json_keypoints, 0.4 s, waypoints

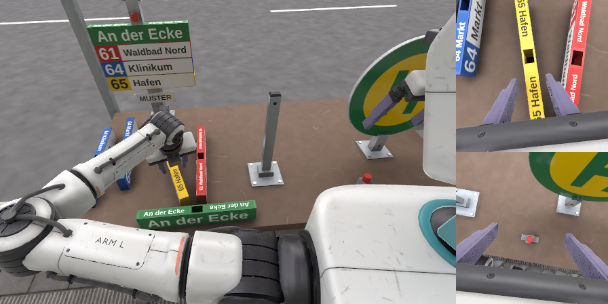R 467 -133 266, 34 10 -94, 19 -98 -3, 128. L 440 473 93, 38 18 -91, 44 -90 0, 53. Base. Camera -77 256 664, 72 6 -69, 7 -100 -2
{"right": {"points": [426.0, -145.1, 378.6, 452.8, -60.8, 268.9, 480.7, -206.1, 263.9]}, "left": {"points": [394.0, 451.2, 201.5, 455.9, 440.5, 92.9, 423.7, 506.1, 92.7]}, "base": [0.0, 0.0, 0.000]}

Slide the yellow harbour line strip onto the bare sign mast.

{"right": {"points": [426.0, -146.1, 378.7, 452.8, -61.8, 268.9, 480.7, -207.0, 263.9]}, "left": {"points": [394.5, 449.6, 131.7, 456.2, 440.4, 22.9, 423.4, 505.1, 23.0]}, "base": [-0.2, 0.0, 0.000]}
